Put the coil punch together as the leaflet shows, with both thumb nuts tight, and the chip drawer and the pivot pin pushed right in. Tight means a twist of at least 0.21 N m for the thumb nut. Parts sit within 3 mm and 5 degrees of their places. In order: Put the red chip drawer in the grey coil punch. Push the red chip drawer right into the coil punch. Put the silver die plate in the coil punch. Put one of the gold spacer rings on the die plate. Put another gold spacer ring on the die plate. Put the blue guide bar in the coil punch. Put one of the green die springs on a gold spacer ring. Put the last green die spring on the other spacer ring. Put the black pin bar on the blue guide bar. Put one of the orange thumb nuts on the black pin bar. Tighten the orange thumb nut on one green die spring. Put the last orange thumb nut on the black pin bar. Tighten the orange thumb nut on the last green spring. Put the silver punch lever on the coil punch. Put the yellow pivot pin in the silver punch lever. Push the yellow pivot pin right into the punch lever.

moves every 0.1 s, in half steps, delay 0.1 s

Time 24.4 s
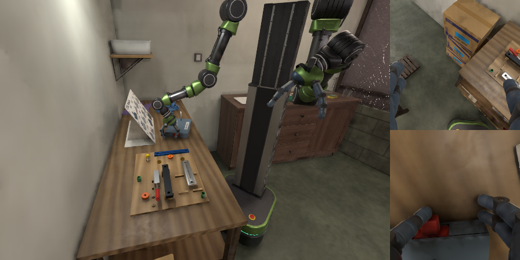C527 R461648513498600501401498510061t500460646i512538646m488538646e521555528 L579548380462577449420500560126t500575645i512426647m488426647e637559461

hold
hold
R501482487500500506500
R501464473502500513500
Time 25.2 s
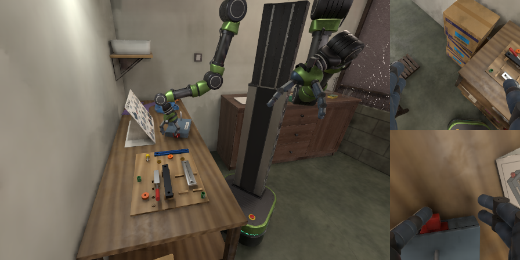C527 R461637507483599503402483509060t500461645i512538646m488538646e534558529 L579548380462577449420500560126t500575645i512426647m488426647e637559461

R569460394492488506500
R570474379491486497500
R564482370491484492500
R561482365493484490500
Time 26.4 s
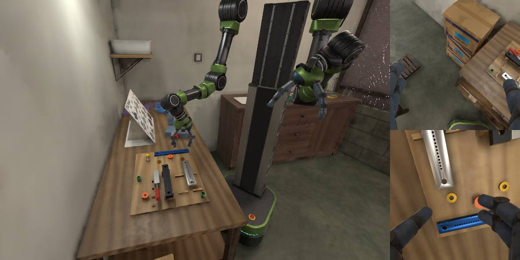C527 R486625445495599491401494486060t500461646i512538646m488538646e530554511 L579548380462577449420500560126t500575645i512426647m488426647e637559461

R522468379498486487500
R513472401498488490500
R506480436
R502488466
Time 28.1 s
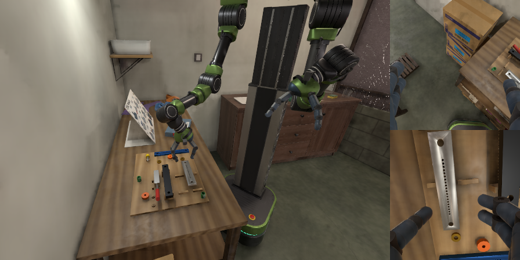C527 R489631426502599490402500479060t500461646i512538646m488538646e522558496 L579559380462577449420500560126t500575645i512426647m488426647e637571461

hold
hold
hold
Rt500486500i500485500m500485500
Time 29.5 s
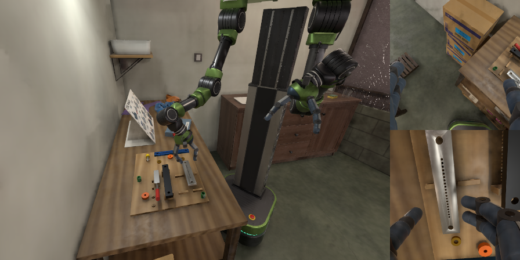C527 R489633426502599490402500479052t500447646i512516647m488516647e522559496 L579560380462577449420500560126t500575645i512426647m488426647e637572461

R499552501501500501500
R499568501
R500568500
R500560500501500501500
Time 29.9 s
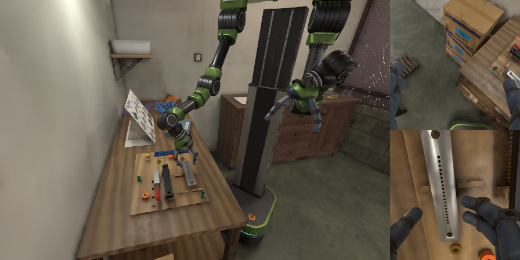C527 R489642426502600490402500479052t500447646i512516647m488516647e520557493 L579560380462577449420500560126t500575645i512426647m488426647e637572461

R501550501
R501534501
hold
hold
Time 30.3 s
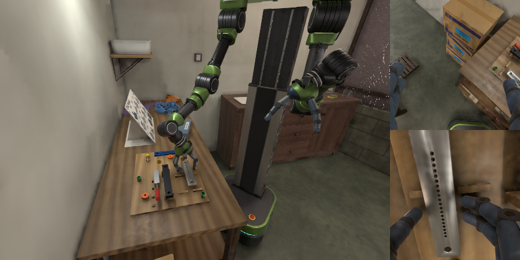C527 R489648426502600491402500479052t500447646i512516647m488516647e517554489 L579560380462577449420500560126t500575645i512426647m488426647e637572461

hold
hold
hold
Rt500514500i500484495m500484495
hold
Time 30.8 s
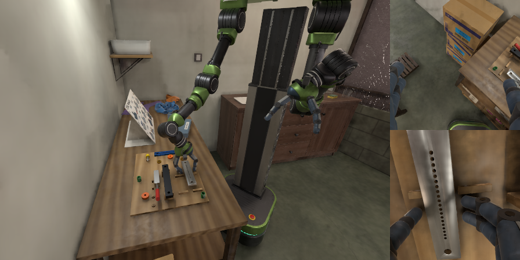C527 R489649426501600491402500479048t500449646i512514646m488514646e517554489 L579560380462577449420500560126t500575645i512426647m488426647e637572461

hold
Rt500510499i500489495m500490496
Rt500514498i500484492m500485493
Ri500480489m500482491
Rm500481489
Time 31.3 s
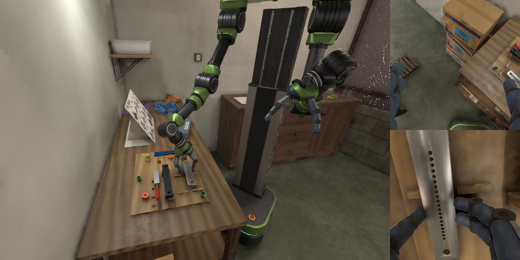C527 R488649426502600491402500479035t500453645i512505644m488505644e517554489 L579560380462577449420500560126t500575645i512426647m488426647e637572461

Ri500481488m500481488
R501496501i500481488m500481488
hold
hold
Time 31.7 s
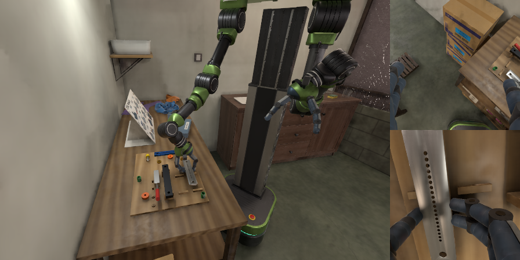C527 R489649426502600491402500479034t500449645i512500641m488500641e517554489 L579560380462577449420500560126t500575645i512426647m488426647e637572461

hold
hold
hold
R501494501
hold
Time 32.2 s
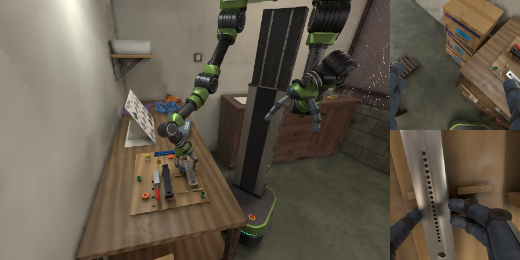C527 R489649426501600491402499479034t500449645i512500641m488499641e517554489 L579560380462577449420500560126t500575645i512426647m488426647e637572461

hold
hold
R500480503
R500464503
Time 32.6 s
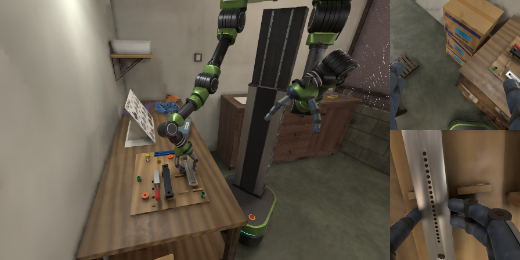C527 R488648426501600491402499479034t500448645i512500641m488499640e518554489 L579560380462577449420500560126t500575645i512426647m488426647e637572461

R500440503
R501422501
R503412503
R503416503
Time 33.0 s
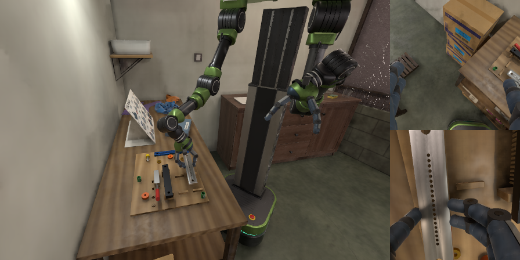C527 R488638426501600491402499479034t500448645i512499641m488499640e521558494 L579560380462577449420500560126t500575645i512426647m488426647e637572461

R503438503
hold
hold
hold
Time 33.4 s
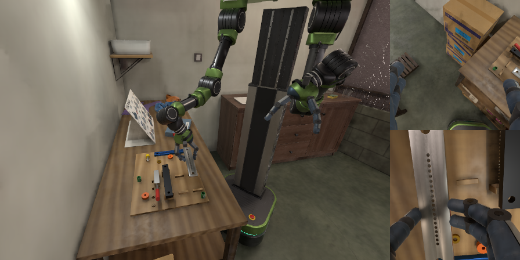C527 R489631426501600491402499479034t500448645i512499641m488499640e522559495 L579560380462577449420500560126t500575645i512426647m488426647e637572461

hold
hold
B502502499
B507509497
B514518493
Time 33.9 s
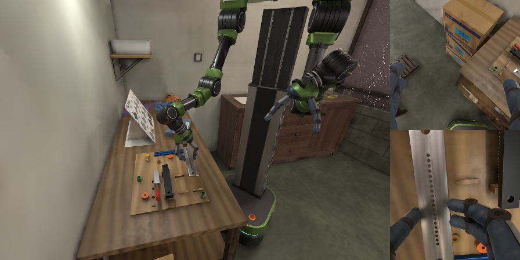C527 R488631426501600491402499479034t500448645i512499641m488499640e523559494 L579560379462577449420501561126t500575645i512426647m488426647e637572459

B521527488
R504498493 B528535485
B534542482
B538547480
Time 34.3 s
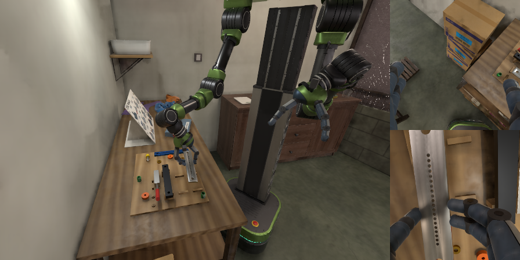C527 R489631413501600491401499483034t500448645i512499641m488499640e526559480 L578560362459577451423500564126t500575645i512426647m488426647e639572440

B540551478
B541552478
B542552478
B540549479
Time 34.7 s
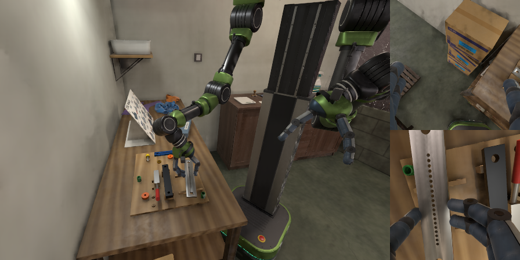C527 R489631393500600491401499490034t500448645i512499641m488499640e530559458 L574560337456577454427500569126t500575645i512426647m488426647e641572411

B537546480
B532541482
B527534485
B521526489
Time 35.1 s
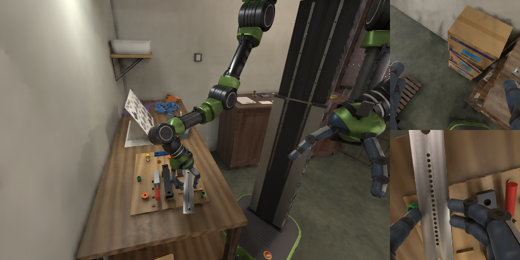C527 R488632377500600491400499495034t500448645i512499641m488499640e533559441 L570561316454577456431500573126t500575645i512426647m488426647e640572388

B513517493
B506507497
R502494507499500499500
hold
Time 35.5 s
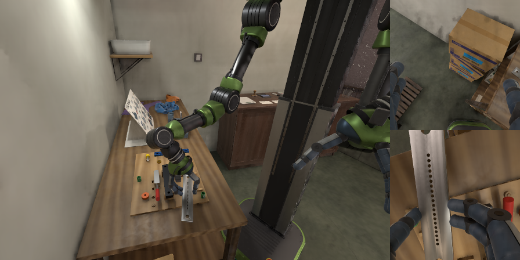C527 R488631374499600491400499496034t500448645i512499641m488499640e533559436 L569560312453577457432500573126t500575645i512426647m488426647e640572382

R500496503
hold
hold
hold
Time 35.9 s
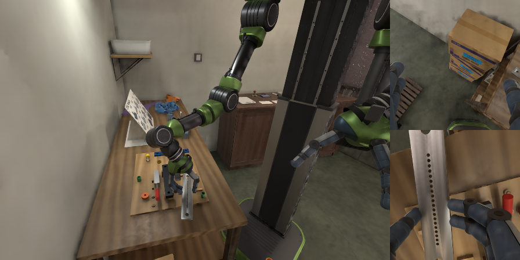C527 R488631374500600491400500496034t500448645i512499641m488499640e533559436 L569560312453577457432500573126t500575645i512426647m488426647e640572382

hold
hold
hold
hold
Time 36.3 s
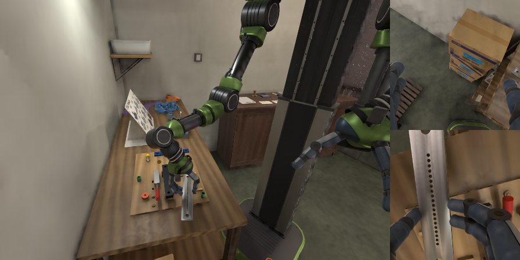C527 R488631374500600491400499496034t500448645i512499641m488499640e533559436 L569560312453577457432500573126t500575645i512426647m488426647e640572382

hold
hold
R509490520501510501500
R518486542503520503500
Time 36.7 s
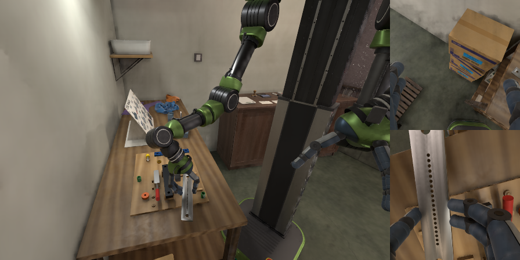C527 R488631374499600491400499497034t500448645i512499641m488499640e533559436 L569560312453577457432500573126t500575645i512426647m488426647e640572382

R525480569504532504500
R530476587504540507500
R527476599507546507500
R527476601509550508500
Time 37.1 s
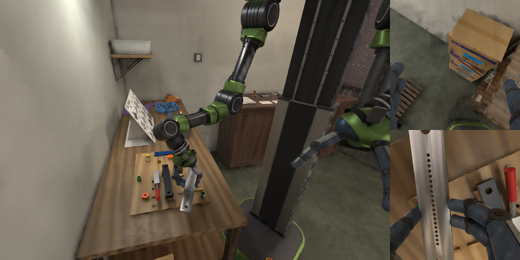C527 R491629386495600495401496516034t500448645i512499641m488499640e543566447 L569560312453577457432500573126t500575645i512426647m488426647e640572382

R523478600507552507500
R521478601507552507500
R519480602507552507500
R517480600509552506500
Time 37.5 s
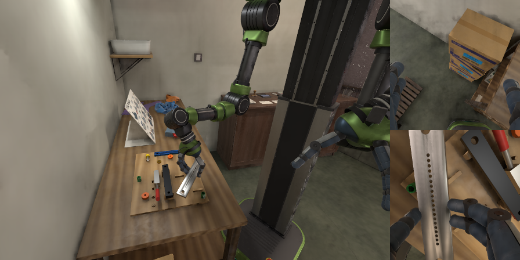C527 R494626402490599501410491542034t500448645i512499641m488499640e555571459 L569560312453577457432500573126t500575645i512426647m488426647e640572382

R517480600507552504500
R514480600507552504500
R513482599506552506500
R512482597506552506500
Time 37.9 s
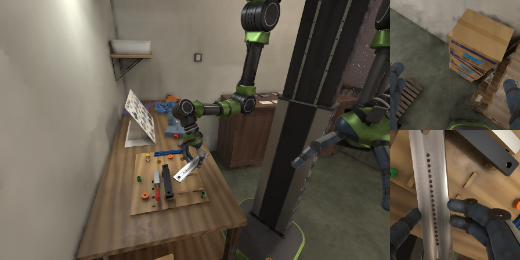C527 R496623417489599508426486565034t500448645i512499641m488499640e565572466 L569560312453577457432500573126t500575645i512426647m488426647e640572382

R512484597504554504500
R509484597504554504500
R509484597506554503500
R506484597506552503500
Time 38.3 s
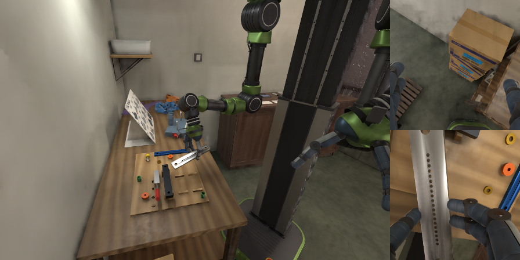C527 R497621432490599514448483583034t500448645i512499641m488498640e574572471 L569560312453577457432500573126t500575645i512426647m488426647e640572382

R506486597504552501500
R504486596503552503500
R502486596503552503500
R502486596503554503500
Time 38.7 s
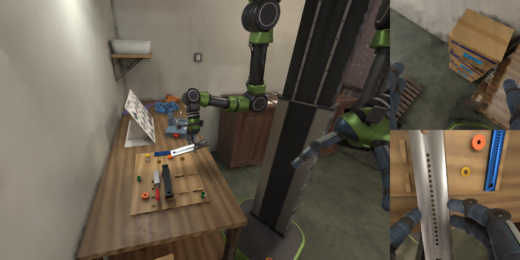C527 R498620448493598518473481594034t500448645i512499641m488498640e581571471 L569560312453577457432500573126t500575645i512426647m488426647e640572382

R499488596503554503500
R499488596501554504500
R497490595501552504500
R496488596500552503500
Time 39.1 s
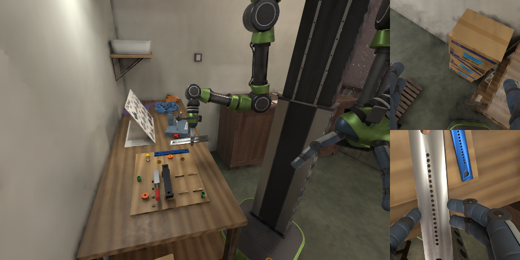C527 R497618463498598520502480598034t500448645i512499641m488498640e585571468 L569560312453577457432500573126t500575645i512426647m488426647e640572382

R494488595500552503500
R493490596500552503500
R492490595500552503500
R489492595499554504500
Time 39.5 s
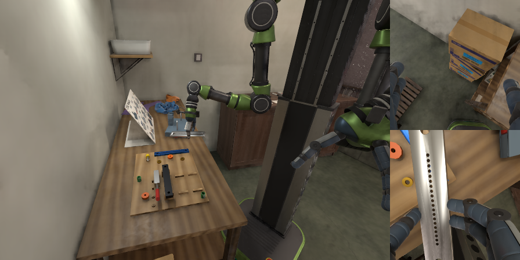C527 R496617477502598520529480594034t500448645i512499641m488498640e584571465 L569560312453577457432500573126t500575645i512426647m488426647e640572382

R489490595499554504500
R489492595499552504500
R487492594499552504500
R486492595497552506500
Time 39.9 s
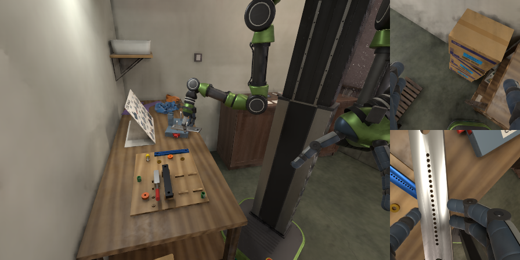C527 R494617492506598517555482582034t500448645i512499641m488498640e579571464 L569560312453577457432500573126t500575645i512426647m488426647e640572382

R483492595497552506500
R483492595497552506500
R483494595497552506500
R482494594496552507500
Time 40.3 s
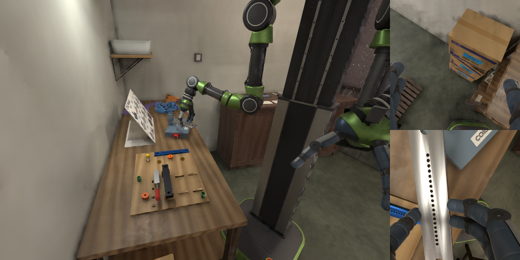C527 R491616506508599513576485563034t500448645i512499641m488498640e573572466 L569560312453577457432500573126t500575645i512426647m488426647e640572382

R480496595496552507500
R479494594496552507500
R479496594494552509500
R476496594496552510500
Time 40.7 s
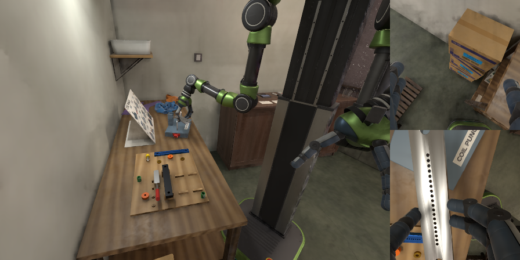C527 R488616521509599508591489540034t500448645i512499641m488498640e566572470 L569560312453577457432500573126t500575645i512426647m488426647e640572381

R475496592496552510500
R473498594496552510500
R473498591496552510500
R470500588495550511500
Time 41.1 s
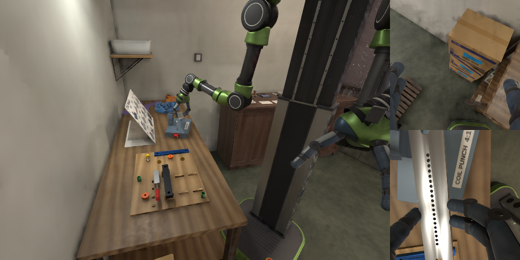C527 R483617535506600503599494513034t500448645i512499641m488498640e560571477 L569560312453577457432500573126t500575645i512426647m488426647e640572381

R470500577497544511500
R473500563499536510500
R481498540499522507500
hold
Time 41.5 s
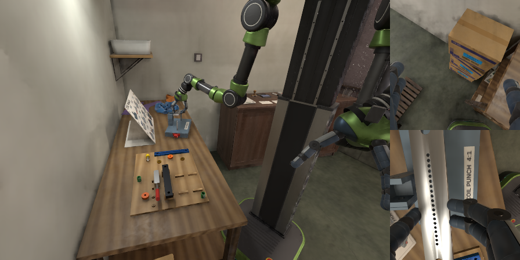C527 R478618546501600500600499492034t500448645i512499641m488498640e555570483 L569560313453577457432500573126t500575645i512426647m488426647e640572381

hold
hold
hold
R504494501503500503500
hold
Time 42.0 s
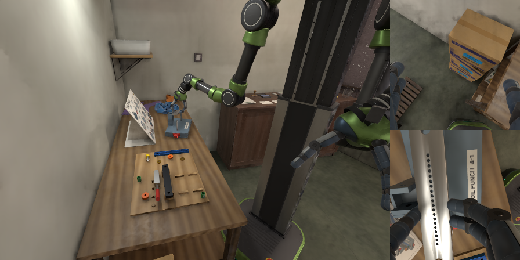C527 R478618547501600500600499490034t500448645i512499641m488498640e554570483 L569560313453577457432500573126t500575645i512426647m488426647e640572381

hold
R507500498510500504500
R510504496516500507500
R514510494523500508500
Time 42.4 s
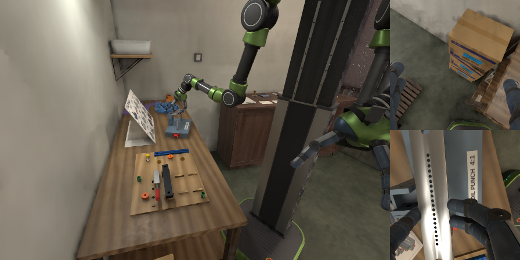C527 R478618547500600502600501490034t500448645i512499641m488498640e556571481 L568560313453577457432500573126t500575645i512426647m488426647e640572381

R515512493527500509500
R515512493527498509500
R515512493526498508500
R513506496518498507500
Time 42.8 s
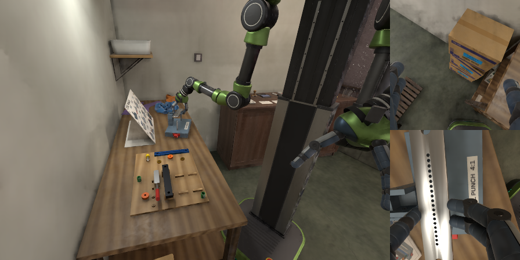C527 R480621546495599515599506491034t500448645i512499641m488498640e562572475 L569560312453577457432500573126t500575645i512426647m488426647e640572381

hold
R506498500506500503500
hold
R503496500
